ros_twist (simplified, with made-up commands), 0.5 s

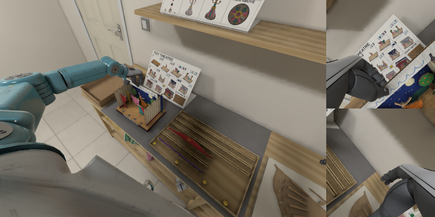R 395 -339 1074, 0 0 -100, 100 0 0, 96, tips 15 -12 123, 21 106 124, 4 106 125. L 568 449 996, 14 1 -99, -98 16 -14, 0, tips 15 -42 124, 21 -55 125, 4 -55 125. Base. Head 28 49. Camera 103 37 1480, 58 31 -76, 47 -88 0

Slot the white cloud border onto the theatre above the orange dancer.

right_twist: {linear: {x: 0.000, y: 0.000, z: 0.000}, angular: {x: 0.00, y: 0.00, z: 0.00}}
right_gripper: {position: 0.096}
right_thumb: {thumb_x: 0.000, thumb_y: 0.000, thumb_z: 0.000}
right_index: {index_x: 0.000, index_y: 0.000, index_z: 0.000}
right_middle: {middle_x: 0.000, middle_y: 0.000, middle_z: 0.000}
left_twist: {linear: {x: 0.002, y: -0.002, z: -0.025}, angular: {x: 0.00, y: 0.00, z: 0.00}}
left_gripper: {position: 0.000}
left_thumb: {thumb_x: 0.002, thumb_y: 0.002, thumb_z: 0.002}
left_index: {index_x: 0.000, index_y: 0.002, index_z: -0.001}
left_middle: {middle_x: 0.000, middle_y: 0.000, middle_z: 0.000}
cmd_vel: {linear: {x: 0.000, y: 0.000}, angular: {z: 0.000}}
head: {pan: 0.00, tilt: 0.00}
